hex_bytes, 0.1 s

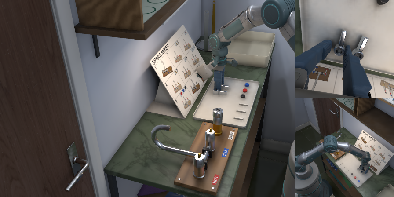R 276 906 1445, 0 100 0, -41 0 -91, 37. Base. Camera 924, -4 55 84, 100 8 0

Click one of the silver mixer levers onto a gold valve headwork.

8018007F87FB806800FFF800800800
